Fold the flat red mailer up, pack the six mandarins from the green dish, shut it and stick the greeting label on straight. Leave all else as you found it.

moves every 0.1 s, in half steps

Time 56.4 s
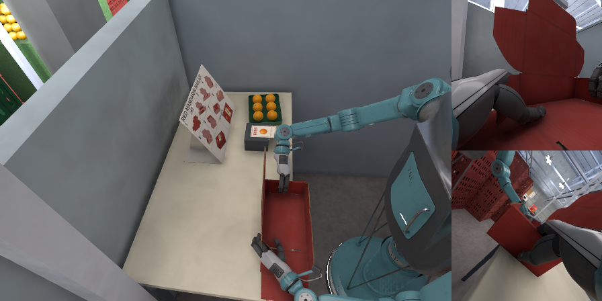C548 R537733402489590459488458410013t516539625i521569623m504566623e610693454 L515735348491545589582554481049t531481623i521416625m504418625e605712285

R495504497528498498500t504539478
R495504493532498495500t504535480i499491499
R496504486534498495500t503535482i499490498m500495499
R495502483538498496500t503532484i500488497m500493498
R496502485530500497500t503530484i500487496
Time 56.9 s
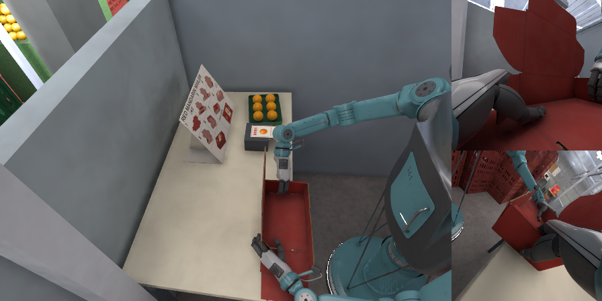C548 R537733404494600495487494401004t516549623i521567624m504567623e604687456 L515735348491545589582553481049t531481623i521416625m504418625e605712285

R496506486514500498500t503531482
hold
hold
R500508490497500509500t501524488i500491498m500495498
R502508489497500519500t500509497i500497500m500498500
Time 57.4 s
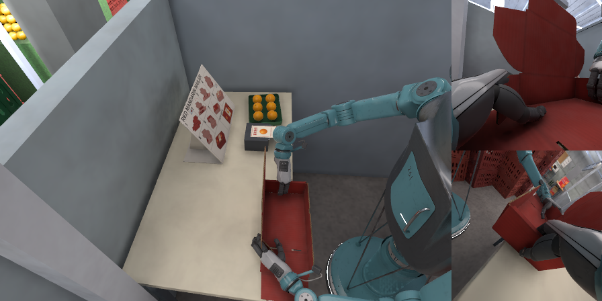C548 R537733403492600501487500401004t516548624i521566624m504567623e604686456 L515735348491545589582554481049t531481623i521416626m504418625e605712285

R504508487497500521500t500499500i500501500m500501500
R504506487499500518500i500502500
R500504490501500508500t501500499i500503500m500503500
R498500490504500497500t501502499i500503500m500503500 L503522504494500501500
R498498486507500493500t501497499i500506501m500507501 L500506502490498485500
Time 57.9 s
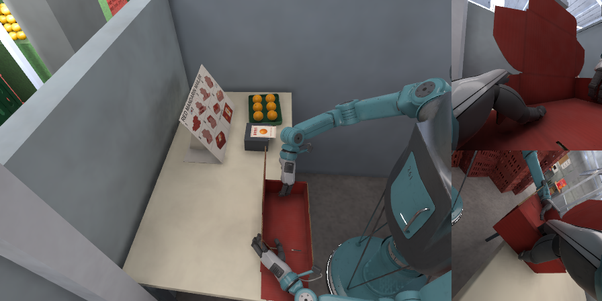C548 R537733402481598501487499401012t515541625i521568624m504569623e608688458 L515735348491545589582553481049t531481623i521416625m504418625e605712285

R498498486509500493500t501482498i500513501m500512501 L496486499485496472500
R498496488507500493500t501472497i500518501m500517501 L493468497486496466500
R501494492507502493500t500472497m500512501 L495462493486494464500t492511501i500495500m500493500
R501494492509502493500t499487500i500506500m500506501 L499466478484492464500t498505500i500496500m500496500
R501498492509500493500t499498501i500499500m500500501 L502474461484490466500t499505500i500495500m500494500
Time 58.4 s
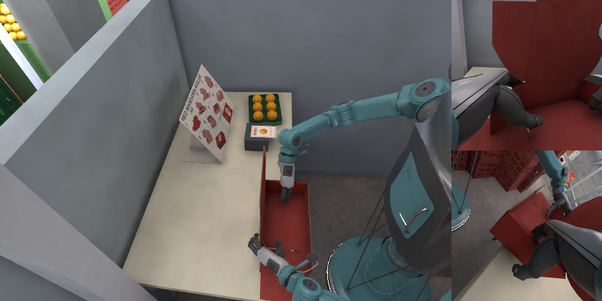C548 R537732399488599510487508401061t516511623i521587625m504586625e603687456 L515728345503557582596522481063t515492625i521414626m504414625e599704267

R499510496i500497500m500497500 L505478453485488468500
R500522498500500498500i500496500m500496500 L506484450483488470500
R502528500500500498500i500496500m500495500 L510492446489494481500
R500528500i500496500m500496500 L518502447497498492500
R501530504m500497500 L539510465
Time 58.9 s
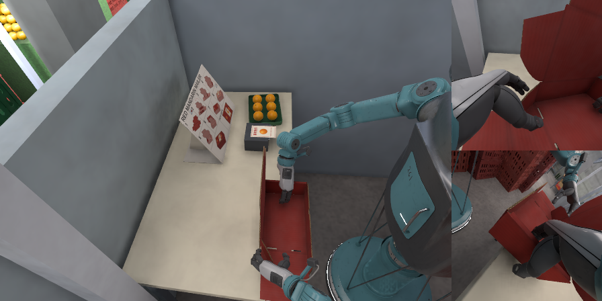C548 R537734398490599510487509401053t515514624i521582625m504582625e602687454 L517725332510565576599500487068t515495624i521412626m504411625e600698255

Ri500499501 L556512493500498500500
L557508525500494500500
L549506553500490500500
L532504572500482500500
Ri501501502 L515506579502474498500
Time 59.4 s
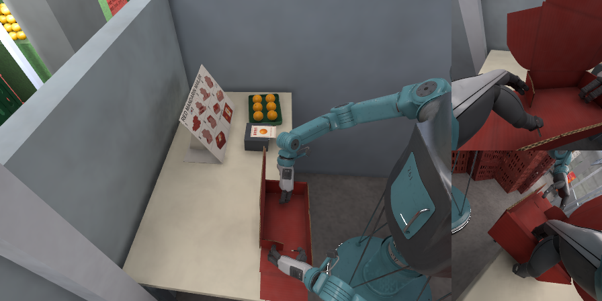C548 R537734397490599508487507401051t515514624i521579624m504580625e602687453 L531727339503565576600501496069t515495624i521410626m504411625e612704258

Ri501502502 L498506577502466500500
L485508571500464500500
L475506557498470498500i500501499e514528603
Ri500503501 L470504539498478498500e495512570
L477502522e494506537
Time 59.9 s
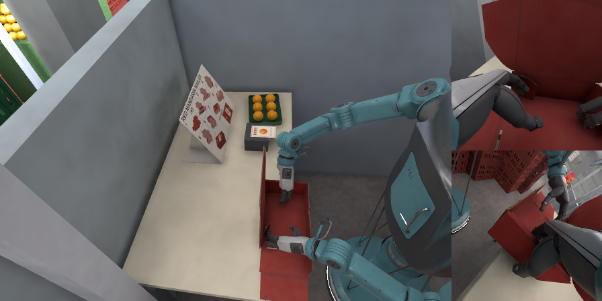C548 R537734397490599508487507401051t515514624i521579626m504580625e602687454 L527728355482564574597500524067t515495624i521413625m504411625e618715285

L492502501500502500500i500498500e496500499
L509496454500524500500e481480408
L520488408500544500500
L509486391500548500500
Ri501503500 L489488394500544500500
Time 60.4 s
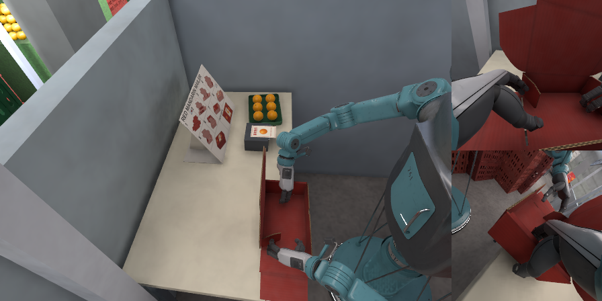C548 R537734397490599508487507401051t515514624i521579626m504580625e602687454 L530726340500565576600500500068t515495624i521412625m504411625e612705260

Ri501504500 L492476414492528515500
L512452446480508540500
Ri500504501 L534440474473500557500
L538436484472498563500
R503528508 L548452482476496550500
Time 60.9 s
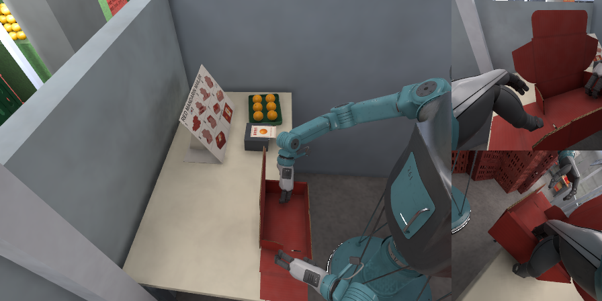C548 R537734398490599508487507401051t515514624i521580625m504580625e602687454 L534713326481575563593535486068t515495624i521412625m504411625e619695244

L564476484485496533500
L560512493493498517500
L537546502497500507500
L500556510
Ri501504501 L466548516
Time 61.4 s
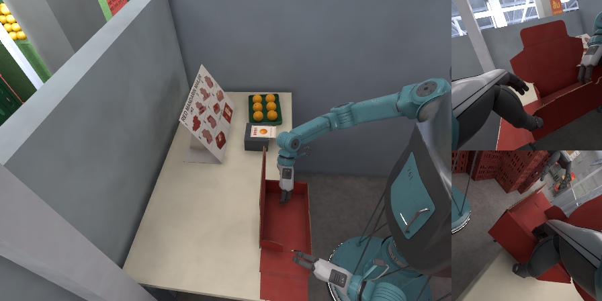C548 R537734398490599508487507401051t515514624i521580625m504580625e602687454 L545716324467576557586549484068t515495624i521412625m504411625e636698247

L446528529500504498500
L438510542500508498500
Ri500505501 L449500559500516500500
L467500574500528500500
L488502577500538500500t502499500
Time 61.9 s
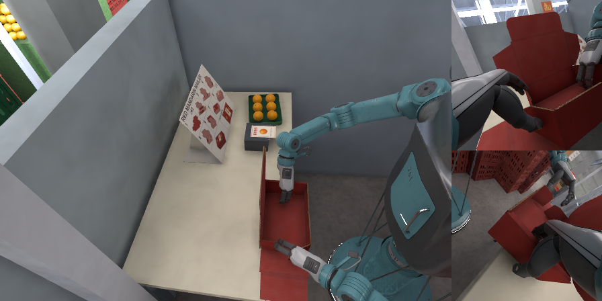C548 R537734398490599508487507401051t515514624i521580625m504580625e602687454 L532721337475576560583549473069t513496624i521412625m504411625e615700251

L505504568500544500500
Ri501505501 L511506555502544500500t503498500
L510506535502534498500t503498501
L507504521500522498500t503499501
L509504517500518498500t503500501
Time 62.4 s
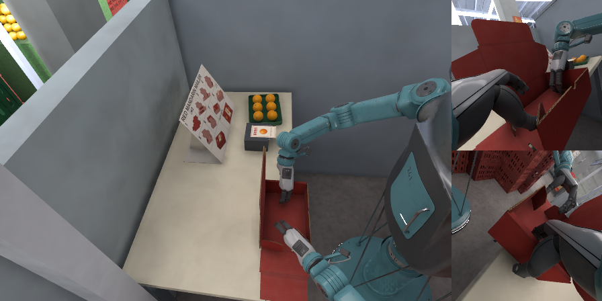C548 R537734398490599508487507401051t515514624i521580625m504580625e602687454 L535722350495576565570549448068t514494624i521412625m504411625e591684246

L511504518502520498500
L508504515500518500500e418410509
Ri501506501 L504506512498516500500t502500500e430420519
L515506516500522498500e438430530
L529506518500528498500t501501499e445434537
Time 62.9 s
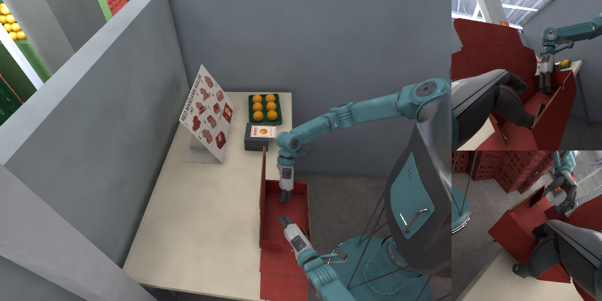C548 R537734398490599508487507401051t515514624i521580625m504580625e602687454 L539722354507575565559550436068t516494625i521412625m504411625e572664250

L530506513498524498500e460454531
L517504507498512498500e482478515
Ri500505501 L504504501500500498500t501502500e502502498
L495502495500490498500t502503500e518518483
L490502489500486498500
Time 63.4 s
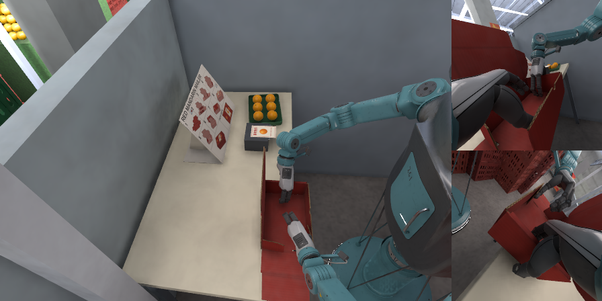C548 R537734398490599508487507401051t515514624i521581625m504580625e602687454 L542722356513576564554549432067t515494624i521412625m504411625e568659253

L488500486500484500500t502503500
L488500486500484500500
L488498488500484500500
Ri500506501 L488498490500484500500
L491496493500486500500
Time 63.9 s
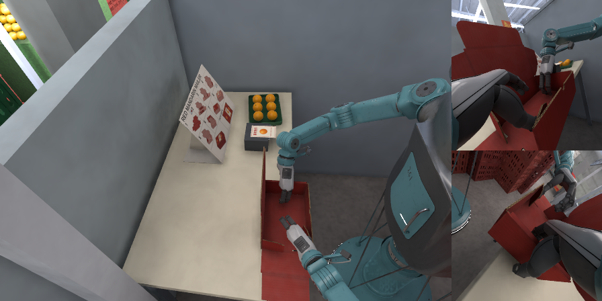C548 R537734398490599508487507401051t515514624i521581626m504580625e602687454 L539721353504576565563549440069t516496624i521412625m504411625e580672246

L487498482500484500500t500501500
L483498466500474500500
L479498457500464500500
L478498453500460500500e593564510
L481494442502454500500t500499500e600558517
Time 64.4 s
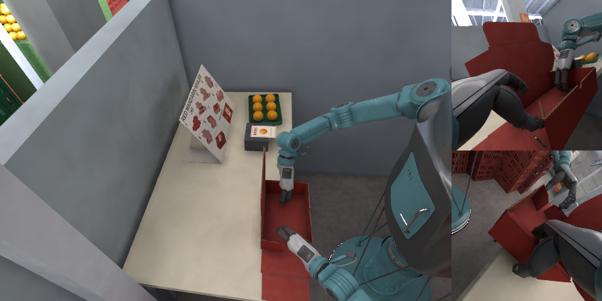C548 R537734398490599508487507401051t515514624i521581626m504580625e603687454 L536720345490576564575548455070t516496624i521412625m504411625e603692245

L484492424502444500500e625566533
L488496425500448500500e611554539
L493500459498472500500
hold
Ri500505500
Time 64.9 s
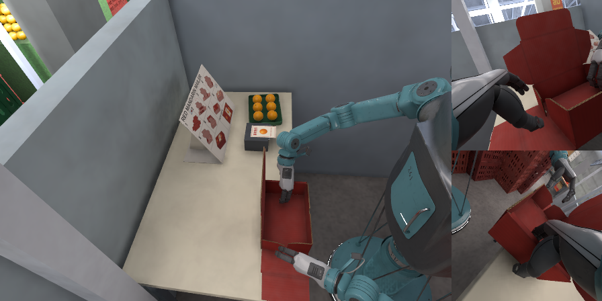C548 R537734398490599508487507401051t515514624i521581626m504580625e603687454 L533719329468576556586548483069t516496624i521412625m504411625e623701251

hold
hold
hold
L495502505
hold
hold
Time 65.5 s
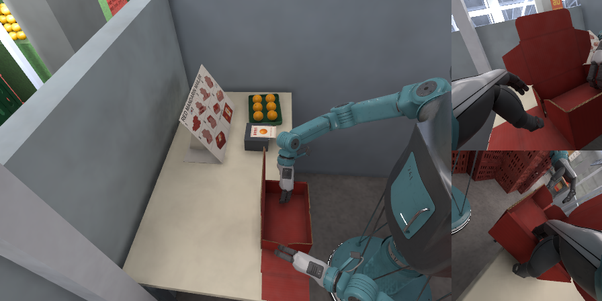C548 R537734398490599508487507401051t515514624i521581625m504580625e603687454 L532719330468576557586548483069t516496624i521412625m504411625e623702252

hold
Le497498496
Le490490485
Le480482477
Le478478473
L512502488514496488500e500476472
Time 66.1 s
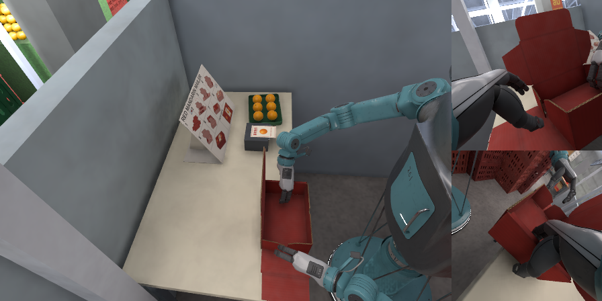C548 R537734398490599508487507401051t515514624i521581625m504580625e602687454 L532719330468576557586548483069t516496624i521412625m504411625e619698247

Ri501505501 L536504470533490468500e535472464
L552508459544486457500e555466461
L556510457547486454500e556460459
L556512459547486454500e555454461
L559514460547484454500e551450464
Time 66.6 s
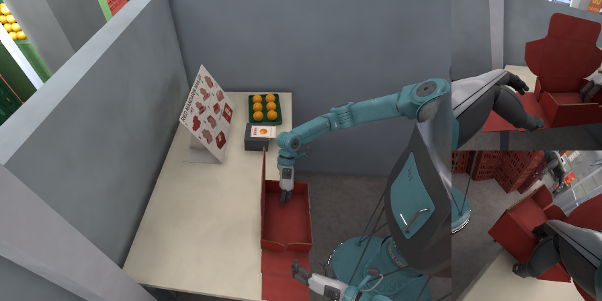C548 R537734398490599508487507401051t515514624i521581625m504580625e603687454 L547720321485558580599515507069t516496624i521412625m504411625e632689237

L559532464545478454500e558468483
L558560473541472455500e570496509
L550578482534472462500
L537584488528478471500
L513578494517488481500
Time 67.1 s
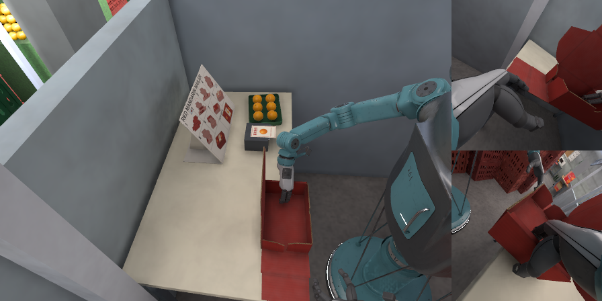C548 R537734398490599508487507401051t515514624i521581625m504580625e602687454 L560732315482533593593476526069t516496624i521412625m504411625e647686238

L486568498
Ri500505502 L460542504
L442508507498500498500
L452470506491506506500
L476434502480516517500
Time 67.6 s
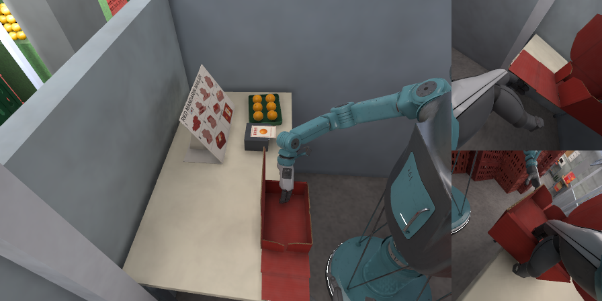C548 R537734398490599508487507401051t515514624i521580626m504580625e602687454 L552740315482530594592471527069t516496624i521412625m504411625e637690239

Ri500506500 L492420503470520525500
L494426513462520530500i500500501
L492442528459512537500
L492454538462502540500i501500501
Ri500506500 L491466544466490544500
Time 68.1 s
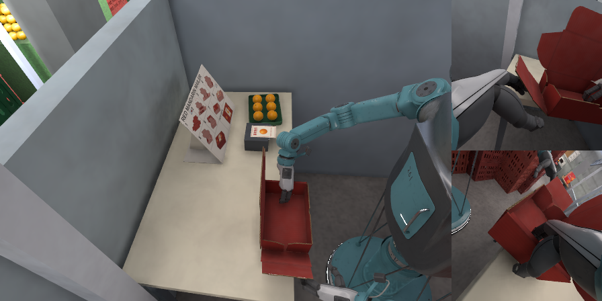C548 R537734398490599508487507401051t515514624i521580626m504580625e602687454 L551724320480555581598508519069t516496624i520412626m504411625e642693243

L486474551471480549500
L491482558475474546500i501499499
L500488563474470539500e582542685
L501490559474474526500i501499499e561516665
L496490549478484516500e531504619
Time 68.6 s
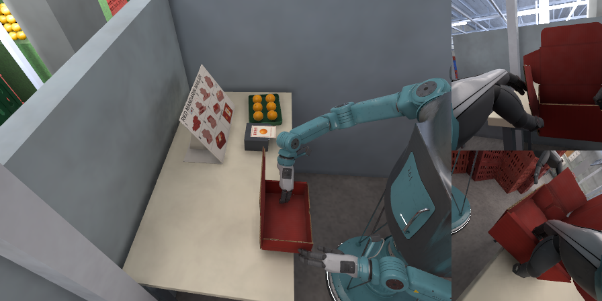C548 R537734398490599508487507401052t515514624i521581625m504580625e602687454 L549719333442559556581549532069t516496624i521411625m504411625e662707286

L486492537483496507500i501499500e491508546
L476492526484508501500
L475492518482520499500
L482494517476530500500
Ri501505500 L489496520471536498500
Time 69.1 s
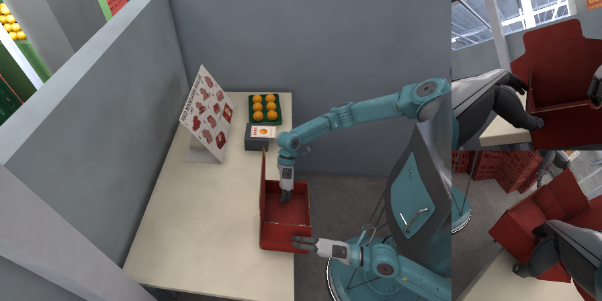C548 R537734398490599508487507401051t515514624i521581625m504580625e603687454 L545716340445567550582556513071t515497624i521410625m504411625e650711280

L491500522469538495500t499498500i501501501
Ri501505501 L493504521468538489500
L493506521469536483500t500497500i502503501
L491510522468536477500i502504500
L491512520467534473500t500497500
